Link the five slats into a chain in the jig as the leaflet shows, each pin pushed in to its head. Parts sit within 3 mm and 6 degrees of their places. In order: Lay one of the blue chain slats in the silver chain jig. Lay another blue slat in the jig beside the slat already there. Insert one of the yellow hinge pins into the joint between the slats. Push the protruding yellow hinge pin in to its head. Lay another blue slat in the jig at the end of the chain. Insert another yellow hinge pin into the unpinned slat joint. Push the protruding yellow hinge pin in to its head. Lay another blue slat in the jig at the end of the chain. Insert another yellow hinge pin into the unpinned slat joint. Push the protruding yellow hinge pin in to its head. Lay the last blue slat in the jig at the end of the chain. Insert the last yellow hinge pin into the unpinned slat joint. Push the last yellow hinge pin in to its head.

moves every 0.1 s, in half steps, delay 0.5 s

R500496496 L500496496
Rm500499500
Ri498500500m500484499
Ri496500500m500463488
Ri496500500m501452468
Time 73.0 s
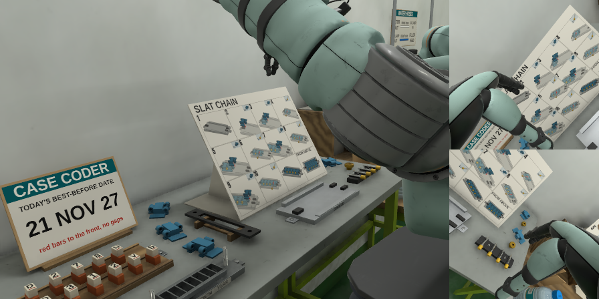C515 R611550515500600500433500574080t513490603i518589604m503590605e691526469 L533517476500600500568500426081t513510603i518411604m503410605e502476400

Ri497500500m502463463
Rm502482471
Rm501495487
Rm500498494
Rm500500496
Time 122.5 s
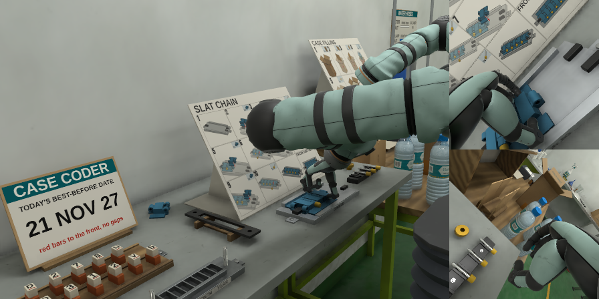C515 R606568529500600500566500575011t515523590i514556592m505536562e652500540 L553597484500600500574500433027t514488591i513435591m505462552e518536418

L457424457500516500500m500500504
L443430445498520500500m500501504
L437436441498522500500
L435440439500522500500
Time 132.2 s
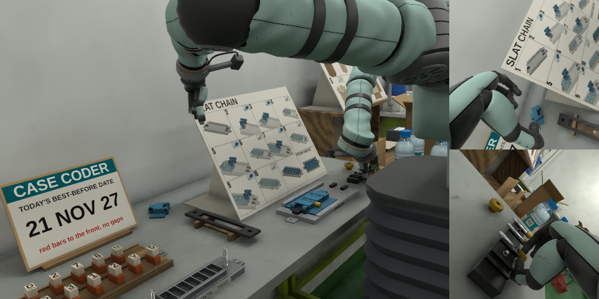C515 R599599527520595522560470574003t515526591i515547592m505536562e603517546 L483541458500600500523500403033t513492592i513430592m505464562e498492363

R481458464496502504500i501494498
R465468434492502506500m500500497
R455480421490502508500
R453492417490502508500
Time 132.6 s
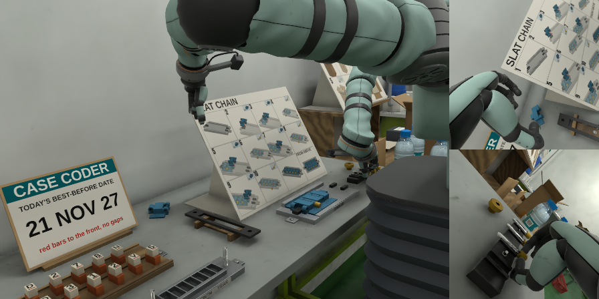C515 R599598526520595522560470574002t515526590i516547591m505536560e603517546 L483541458500600500523500403033t513492592i513430592m505464562e498492363

R453496415490502508500m500500498e451514451
R453496413490502510500e457516451
R453496415490502510500
R453496415490502510500i501494497m500501498
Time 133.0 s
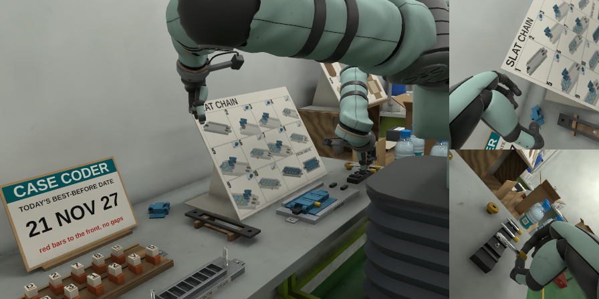C515 R593590516516597518561476575002t515527590i516546592m505537556e597510542 L483541458500600500523500403033t513492592i513430592m505464562e498492363

R453496413488502510500 L504498500
R453498413488502510500
R455508419490502510500
R461520429490502510500
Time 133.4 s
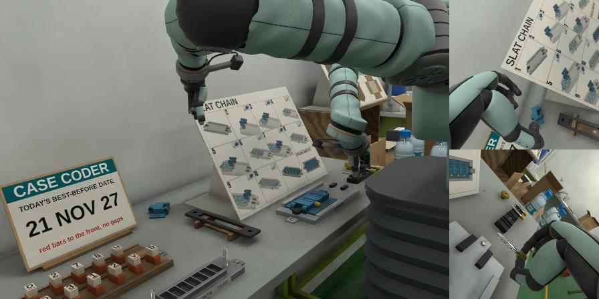C515 R582589497510599511564485576002t515527590i516546592m506537554e585512531 L483541458500600500523500403033t513492592i513430592m505464562e498492363

R475530452
R492536482
R500524496e508532498
hold
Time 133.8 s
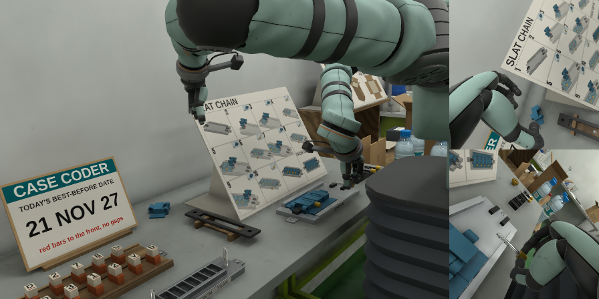C515 R571590477504600504566495575002t515527590i516546592m506538553e577514517 L483541458500600500523500403033t513492592i513430592m505464562e498492363

hold
hold
R498500504502498504500
R496502506502498506500
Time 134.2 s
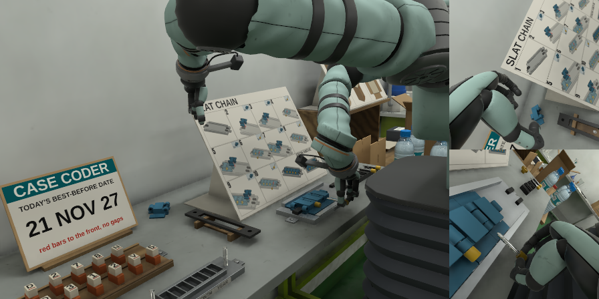C515 R566597468501600501566499575002t515527590i516546592m506538553e575521509 L483541458500600500523500403033t513492592i513430592m505464562e498492363

R498500506502498504500
R498498506
R498498504
hold
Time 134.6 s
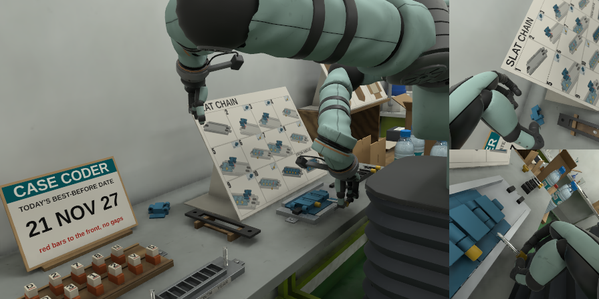C515 R565597468500600500566500575002t515527590i516546592m506538553e575523509 L483541458500600500523500403033t513492592i513430592m505464562e498492363

R500496502
R498496504
R498498504
R498498504
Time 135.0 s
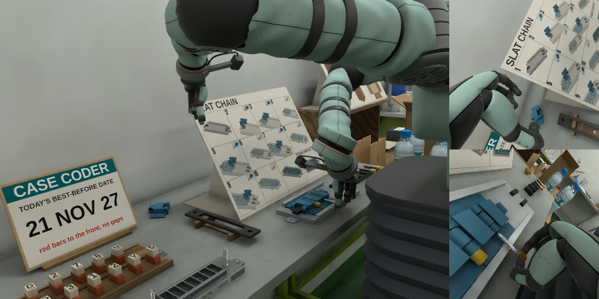C515 R564598470498600502565500576002t515527590i516546592m506538553e575523509 L483541458500600500523500403033t513492592i513430592m505464562e498492363

hold
hold
hold
R502496502500500498500
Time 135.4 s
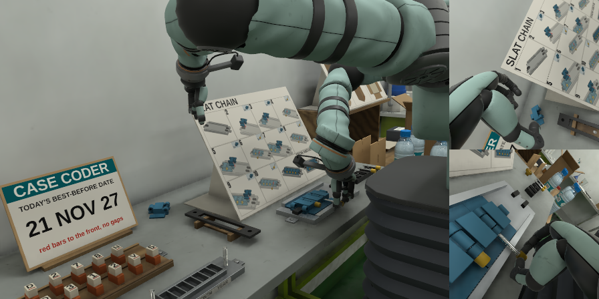C515 R563598470498600502565500576002t515527590i516546592m506538553e576523509 L483541458500600500523500403033t513492592i513430592m505464562e498492363

R500496504498502498500
R498496508
R496498508
R496498504
R496498502
